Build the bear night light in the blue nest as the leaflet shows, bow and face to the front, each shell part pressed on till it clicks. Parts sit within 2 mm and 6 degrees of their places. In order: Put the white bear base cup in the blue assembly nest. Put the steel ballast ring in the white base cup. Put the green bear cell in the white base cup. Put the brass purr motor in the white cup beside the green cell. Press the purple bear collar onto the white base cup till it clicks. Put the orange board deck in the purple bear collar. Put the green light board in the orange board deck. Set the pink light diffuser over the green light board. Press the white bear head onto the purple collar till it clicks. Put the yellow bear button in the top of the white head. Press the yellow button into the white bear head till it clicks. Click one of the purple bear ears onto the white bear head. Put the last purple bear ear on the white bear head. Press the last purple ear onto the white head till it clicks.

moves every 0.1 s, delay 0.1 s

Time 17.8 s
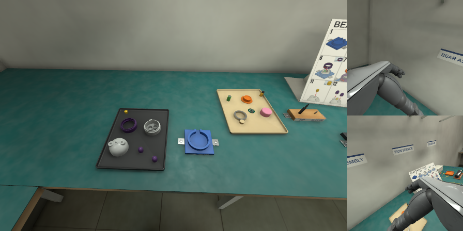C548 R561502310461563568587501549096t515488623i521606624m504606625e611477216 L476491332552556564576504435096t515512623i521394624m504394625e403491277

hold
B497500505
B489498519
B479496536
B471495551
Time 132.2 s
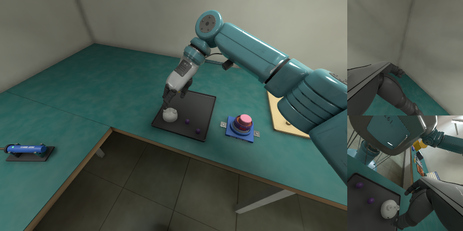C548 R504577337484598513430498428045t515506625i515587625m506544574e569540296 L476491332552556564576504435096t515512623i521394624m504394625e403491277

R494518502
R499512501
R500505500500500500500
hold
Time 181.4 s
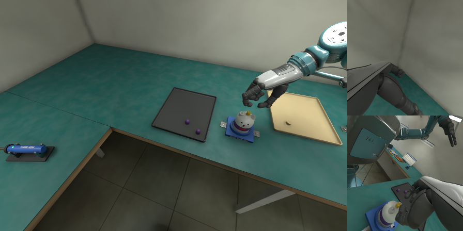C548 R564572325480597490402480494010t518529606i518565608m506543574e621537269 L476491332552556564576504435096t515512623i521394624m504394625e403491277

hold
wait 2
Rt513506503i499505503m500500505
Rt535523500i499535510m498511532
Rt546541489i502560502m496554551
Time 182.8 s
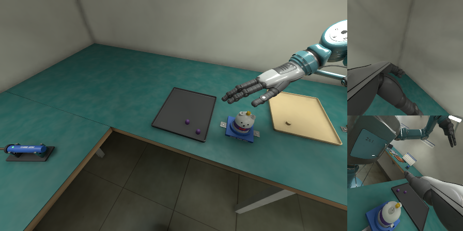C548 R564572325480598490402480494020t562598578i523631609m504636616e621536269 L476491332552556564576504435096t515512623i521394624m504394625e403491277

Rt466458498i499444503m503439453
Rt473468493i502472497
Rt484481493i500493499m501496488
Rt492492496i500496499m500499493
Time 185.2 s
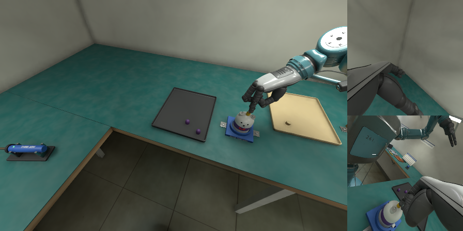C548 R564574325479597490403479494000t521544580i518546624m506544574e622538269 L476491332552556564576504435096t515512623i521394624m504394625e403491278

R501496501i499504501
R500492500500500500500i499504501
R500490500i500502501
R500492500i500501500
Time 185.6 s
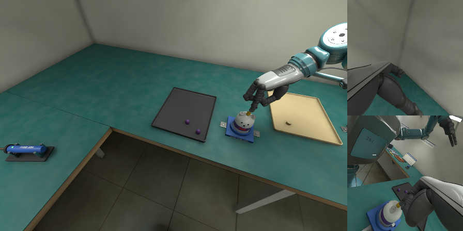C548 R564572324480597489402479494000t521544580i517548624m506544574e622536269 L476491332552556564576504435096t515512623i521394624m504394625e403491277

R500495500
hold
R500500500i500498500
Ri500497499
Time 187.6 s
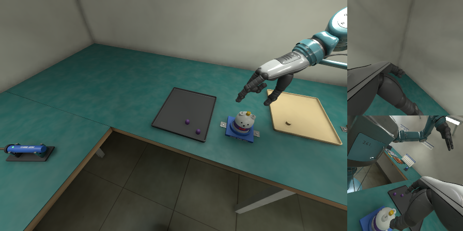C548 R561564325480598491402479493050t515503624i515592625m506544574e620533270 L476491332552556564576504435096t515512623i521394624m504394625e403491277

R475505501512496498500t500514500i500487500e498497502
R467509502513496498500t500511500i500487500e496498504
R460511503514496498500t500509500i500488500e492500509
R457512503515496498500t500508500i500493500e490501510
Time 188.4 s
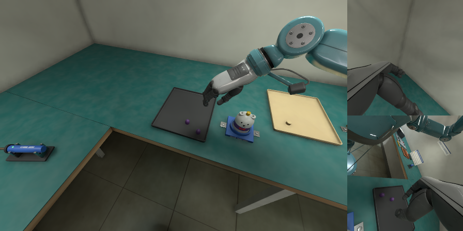C548 R532571328486595527403492476017t515524624i515568625m506544574e614533277 L476491332552556564576504435096t515512623i521394624m504394625e403491277

R473516502513498500500t500502500i500499500m499500500
R477519502510498500500t501510498i501491498m500500498
R483526501t500495502i499506502m500500501
R488531501t500496501e493511505
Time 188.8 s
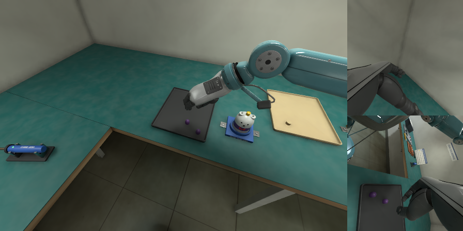C548 R520578330485589543404498472007t516531623i516562624m506544573e609535281 L476492332552556564576504435096t515512623i521394624m504394625e403491277

R494528501
R498519500
R500510500
hold
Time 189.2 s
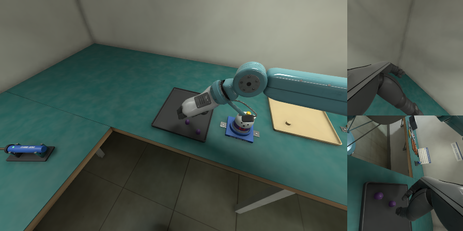C548 R516589330485588544404498471012t515528624i516566626m506544574e607539282 L476492333552556564576504435096t515512623i521394624m504394625e403491277

R501500500
hold
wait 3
R501505499
R501511499
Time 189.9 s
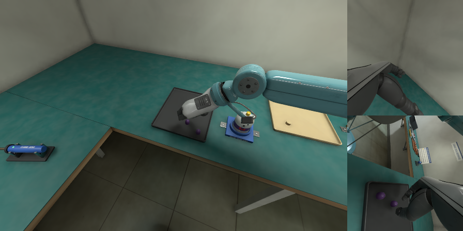C548 R517590330485588544404498471013t515527624i516566626m506544574e607540282 L476492333552556564576504435096t515512623i521394624m504394625e403491277

R501513499
R500511500
R500506500
hold
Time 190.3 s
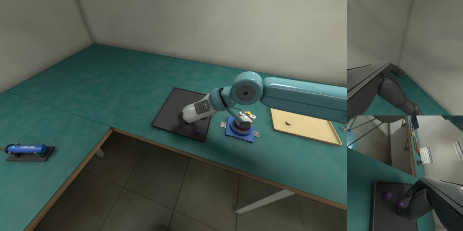C548 R517595330485588544404498471013t515527624i516566626m506544574e607542282 L476492333552556564576504435096t515512623i521394624m504394625e403491277

hold
Rt500503500i500497500
Rt500506500i500494500
hold
Rt499505500i500494500
Rt500504500i501494500
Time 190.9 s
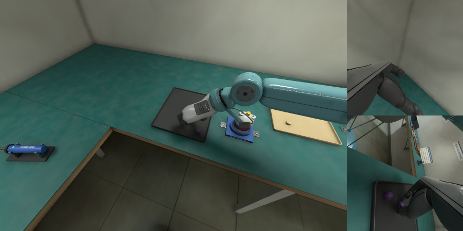C548 R517595330485588544404498471006t515532624i516562626m506544574e607543282 L476492333552556564576504435096t515512623i521394624m504394625e403491277

Rt500501499i500497499
Rt501505498i501494498m500500499
R500501500t501508497i501492497m500500497
R500499500i501493498
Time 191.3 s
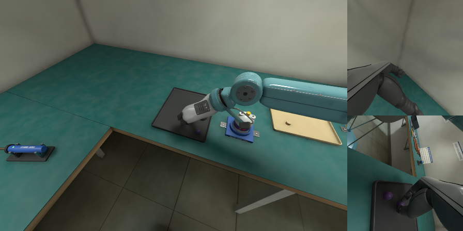C548 R517595330485588544404498471004t515532624i516559626m506544574e607543282 L476492333552556564576504435096t515512623i521394624m504394625e403491277

R501491500t501508498m500500497
R503482500i501493498m500500497
R509474499501499500500m500500497
R517470498500497500500m500500497e513486491
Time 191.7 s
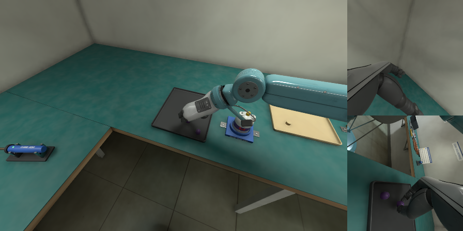C548 R517591330485588544404498471003t515533624i516559626m506544571e608541281 L476492333552556564576504435096t515512623i521394624m504394625e403491277

R527472497500494500500e517489487
R536475497500491500500m500500497e520496483
R542478496500489500500e521499481
R545478495499489500500e519498481
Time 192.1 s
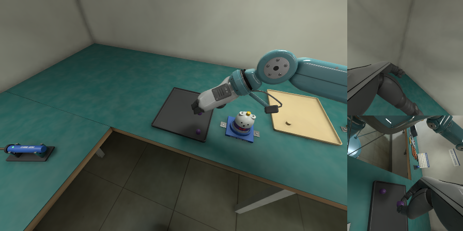C548 R528579328481588543407498464003t515533624i516559626m506544568e615537276 L476492332552556564576504435096t515512623i521394624m504394625e403491277

R546478495499490500500m500500497e517497481
R545479496500490500500e513496485
R539484497500490500500e509497489
R531490498499491499500m500501498e505498494
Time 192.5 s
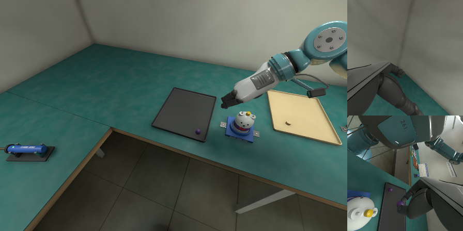C548 R547569326474588540414497450003t515533624i516559626m506544564e622536268 L476491332552556564576504435096t515512623i521394624m504394625e403491277

R524500498499494499500e505501493
R518510498e505504493
R511516499500499500500
R504517500
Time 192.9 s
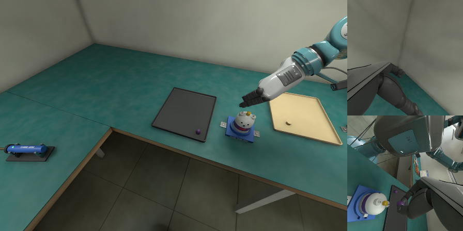C548 R558569325471588537419497442004t515533624i516559626m507545563e625536265 L476491332552556564576504435096t515512623i521394624m504394625e403491277

R500511500
hold
hold
hold
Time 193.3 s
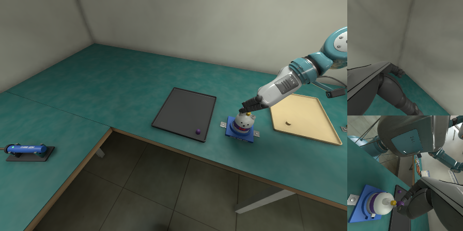C548 R559573325470588537419497441004t515533624i516559626m507545563e625538264 L476492332552556564576504435096t515512623i521394624m504394625e403491277

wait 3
R501505500
R501510500
R501508500
hold
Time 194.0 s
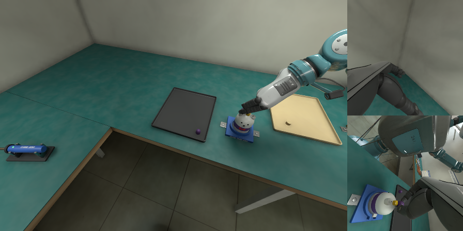C548 R559575325471588537419497441004t515533624i516559626m507545563e625539264 L476492332552556564576504435096t515512623i521394624m504394625e403491277

hold
hold
Rt503516495i503484494m500499502
R500502500t504528489i505473487
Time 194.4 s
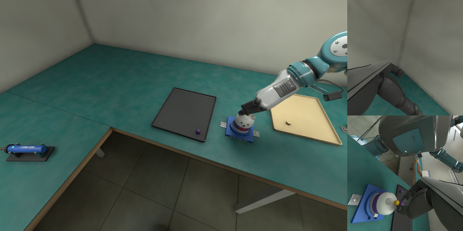C548 R559576325470588537419497441004t515533624i516559626m507545563e626539264 L476492332552556564576504435096t515512623i521394624m504394625e403491277

Rt506535483i507466481m500500501
R501503500
R501504500t506534483i507466481m500501499
R501505500
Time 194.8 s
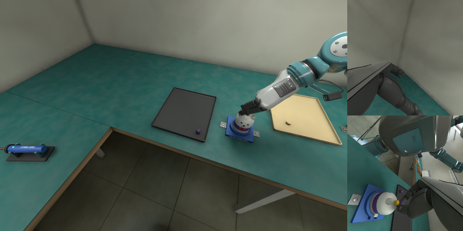C548 R559576325470588537419497441001t515535624i516558625m507545564e626539264 L476492333552556564576504435096t515512623i521394624m504394625e403491277

R501506500m500500499
R501507500
R501508500
R501508500
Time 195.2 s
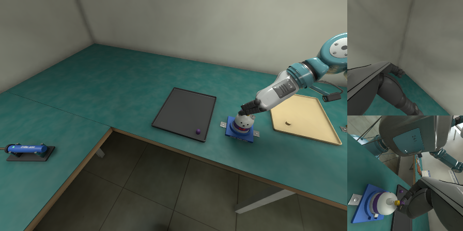C548 R559576325470588537419497441001t514535624i516558625m507545563e626540264 L476492333552556564576504435096t515512623i521394624m504394625e403491277

R501508500
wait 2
R501510500
R501511500
R501512500t505534483
R501513500
R501514500
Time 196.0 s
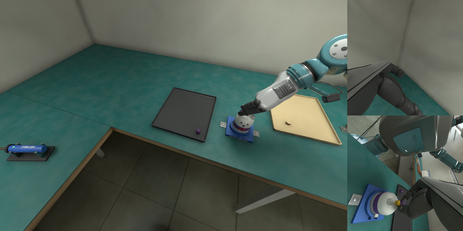C548 R559577325470587538419497442001t513535623i516558625m507545563e626540264 L476492333552556564576504435096t515512623i521394624m504394625e403491278

hold
hold
hold
hold
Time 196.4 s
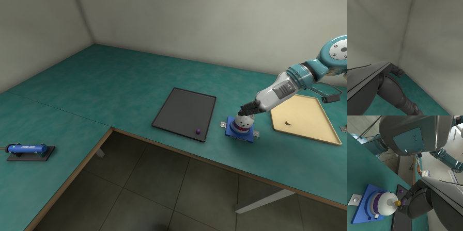C548 R559577325470587538419497442001t512536623i516558625m507545563e626540264 L476492333552556564576504435096t515512623i521394624m504394625e403491278

R501506501t504518494i504481493
R501500501t501500500i500499500
R501499501t500499500i500501500
Rt499499500i498501500
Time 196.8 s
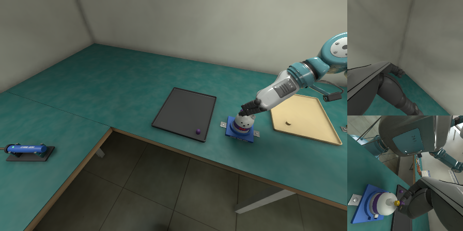C548 R559576325470588537419497441003t513534624i517559626m507545563e626540263 L476492332552556564576504435096t515512623i521394624m504394625e403491277

Rt499499499i499502499
R500499500t499498499i499502499
R499491500t501493500i499507500m500499504
R498482500t502494501i499507500e499489502
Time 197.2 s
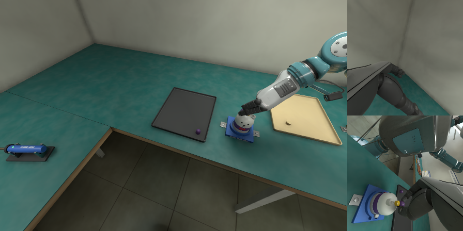C548 R559575325471588537419497441006t512532623i515562625m507545563e626540264 L476491332552556564576504435096t515512623i521394624m504394625e403491277

R494477499i500504500m500499508
R488479498500501500500t502499501m500500505
R477490496500503500500m500500504
R467503495500505500500m500500502
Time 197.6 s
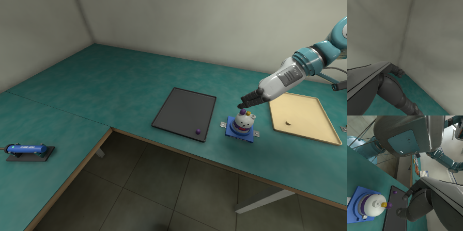C548 R556567324471588537418498443014t514527625i515567625m507544570e625536265 L476491332552556564576504435096t515512623i521394624m504394625e403491277

R460514494499506500500m500500502
R456520493499506500500m500500502e490502513
R455523492500507500500m499500502
R457524492500507500500m499500502
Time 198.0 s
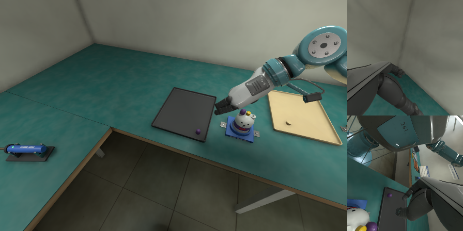C548 R538573321475589539413498450013t515527625i515567625m507544572e621536269 L476491332552556564576504435096t515512623i521394624m504394625e403491277

R466529494
R477533496500502500500m500500501
R489529498e495510504
R496521499e498507501
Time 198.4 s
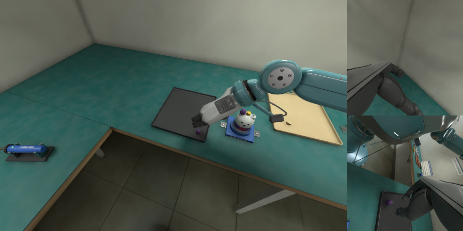C548 R526585319478589540411498455013t515527625i515567625m506543574e616540275 L476491332552556564576504435096t515512623i521394624m504394625e403491277

R499511500e500504500
R500504500
hold
hold
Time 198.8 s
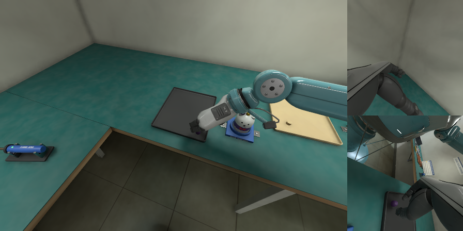C548 R525589319478589540411498455013t515527625i515567625m506543574e616542275 L476491332552556564576504435096t515512623i521394624m504394625e403491277

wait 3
R501505499
R501511498
R500513499
R500511500
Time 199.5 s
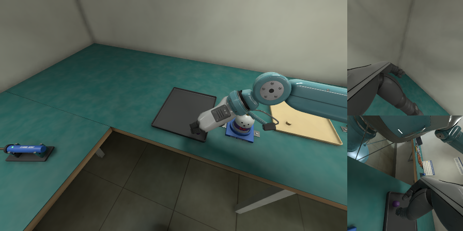C548 R525591319478589540411498455013t515527625i515567625m506543574e616543275 L476491332552556564576504435096t515512623i521394624m504394625e403491277

R500506500
R500502500
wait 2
Rt501506499i500496500
hold
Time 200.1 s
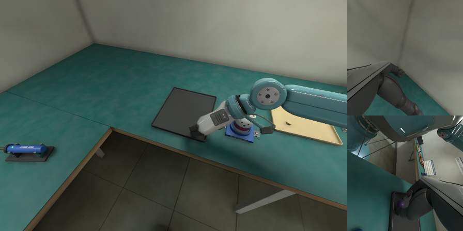C548 R525594319478589540411498455013t515527625i515567625m506543574e616544275 L476491332552556564576504435096t515512623i521394624m504394625e403491277

Rt500506500i500496500
Ri500496500
Rt500503500i500496500
Rt500504500i500496500
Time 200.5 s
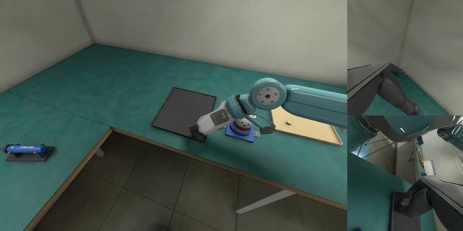C548 R525594319478589540411498455005t515533625i516562625m506543574e616544275 L476491332552556564576504435096t515512623i521394624m504394625e403491277

Rt500501500i500499500
Rt500504499i500496499m500500499
Rt501508497i501493497m500500497
hold
R500495500t501509498i501492498m500500497
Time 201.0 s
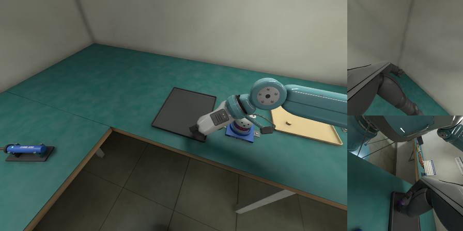C548 R525594319478589540411498455003t515534624i515561625m506543573e616544275 L476491332552556564576504435096t515512623i521394624m504394625e403491277

R500486500m500500497
R503473500m500500497
R507463500m500500497e505481496
R517460501500499500500e509481492
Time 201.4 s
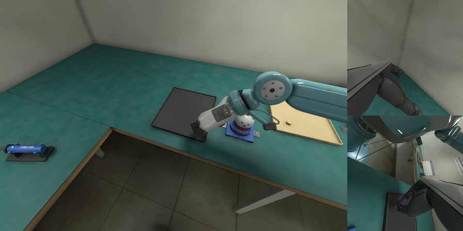C548 R526588319478589540411498455002t515535625i515560625m506544569e616542274 L476491332552556564576504435096t515512623i521394624m504394625e403491277

R529464502500497500500m500500497e513487487
R539470504499495500500e515493484
R545474504500494500500e515494482
R548477504500495500500m500500497e514495482
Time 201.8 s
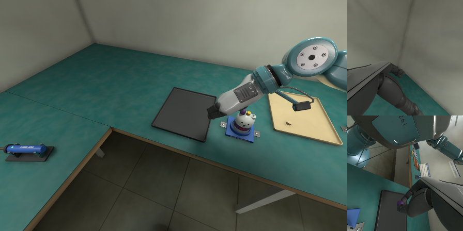C548 R537573319476589539413498452002t515535625i515560626m506544566e621536269 L476491332552556564576504435096t515512623i521394624m504394625e403491277

R548478504500495500500e512495483
R545483503499495500500e508496488
R539490503499495500500m500501499e506498491
R530503503500496500500e505502492
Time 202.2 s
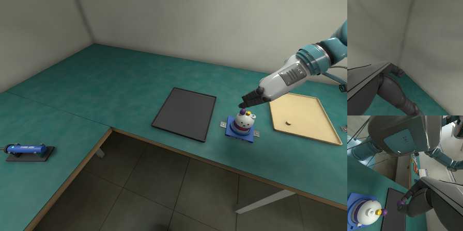C548 R557564321472589537417497445002t515535625i515560626m506544564e627534262 L476491332552556564576504435096t515512623i521394624m504394625e403491277

R520518502
R511525501
R505524501
R501516500
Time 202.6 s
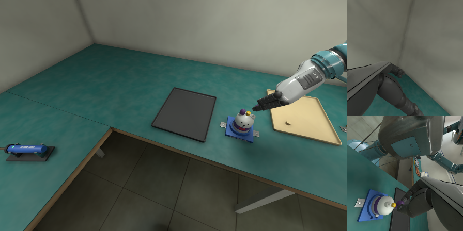C548 R566569322471588536419497442002t515535625i515560626m506545563e628536260 L476492332552556564576504435096t515512623i521394624m504394625e403491277

R500507500
R500501500
hold
hold
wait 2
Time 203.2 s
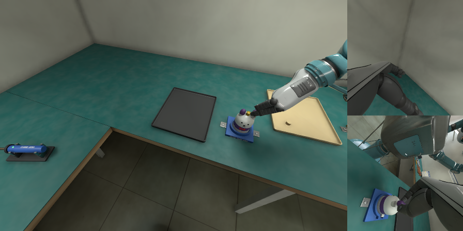C548 R567573322471589536419497442002t515535625i515560626m506545563e629538259 L476492332552556564576504435096t515512623i521394624m504394625e403491277

hold
R501501500
R502503501
R502506501
R500508500
hold
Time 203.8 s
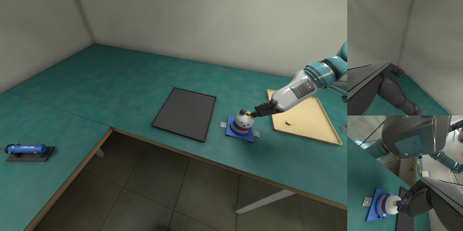C548 R567575322471589536419497442002t515535625i515560626m506545563e629539259 L476492332552556564576504435096t515512623i521394624m504394625e403491277

R500502500
hold
hold
Rt501511496i502489496
R500502500t502522491i504478491m500500502
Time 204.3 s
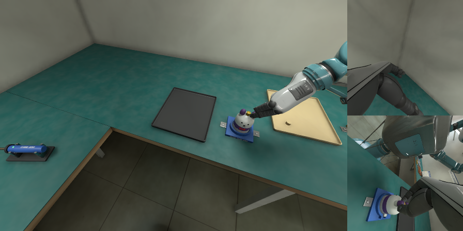C548 R567576322471589536419497442002t515535625i515560626m506545563e629539259 L476492332552556564576504435096t515512623i521394624m504394625e403491277

Rt505533483i507467483m500500501
R500503500t505535482i507466482
R500504500i507466481m500500499
R500505499
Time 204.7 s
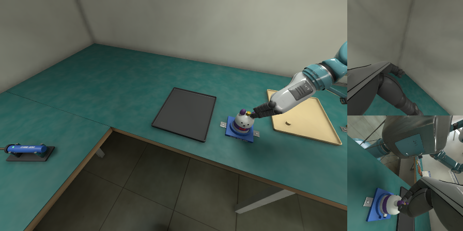C548 R567576322471588536419497442000t514537624i516560625m506545564e629539259 L476492333552556564576504435096t515512623i521394624m504394625e403491277

R500506499
R501507500t508534483
R501507500
R500508500
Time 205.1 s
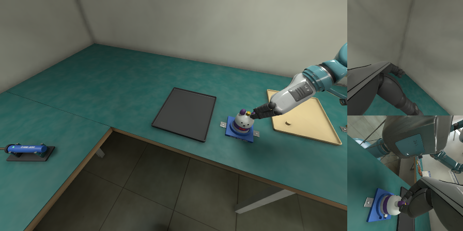C548 R567576322471588537419497442000t511537623i516559625m507545563e629540258 L476492333552556564576504435096t515512623i521394624m504394625e403491277

hold
Rt511534482i507467482
hold
hold
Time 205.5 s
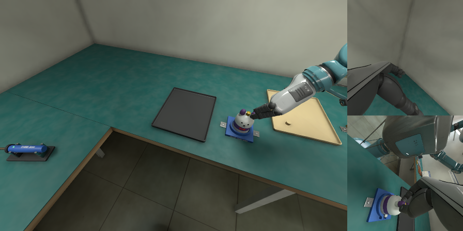C548 R567576322471588537419497442000t511537624i516559625m507545563e629540258 L476492333552556564576504435096t515512623i521394624m504394625e403491277

R500509501
R500510501
R500511500
R500512500t509534483
R500513501
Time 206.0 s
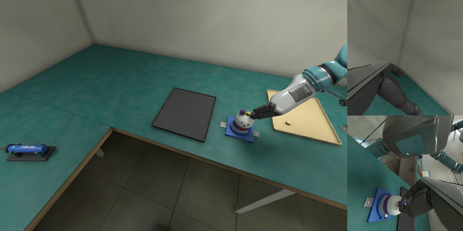C548 R567577322470588537419497442000t511537623i516559625m507545563e629540258 L476492333552556564576504435096t515512623i521394624m504394625e403491278

R500513501
R500513501
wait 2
R500514501
R500515501
R500516501
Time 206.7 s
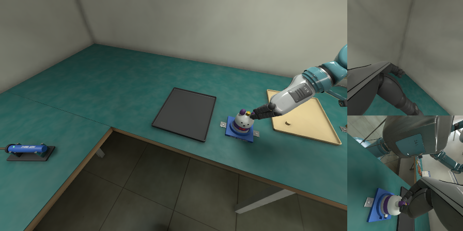C548 R567577322470588538418497442000t509537623i516559625m507545563e629540258 L476492333552556564576504435096t515512623i521394624m504394625e403491278

hold
R500516501
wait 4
R500508501t505518493i503482493
R500500500t501500500i500499500
R499500501t500499500i500501500
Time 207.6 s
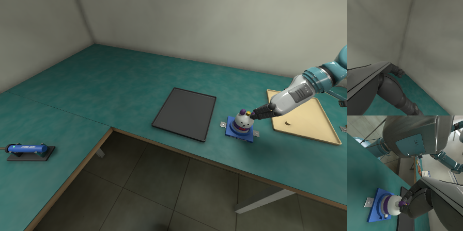C548 R568577322470588537418497442000t509537623i516559625m507545563e629540258 L476492333552556564576504435096t515512623i521394624m504394625e403491278

Rt500499500i500502500
R500501500t500499500i500502500
R500500500t500498500i500502500
R500495500t503492500i500506500m500500502e500494501
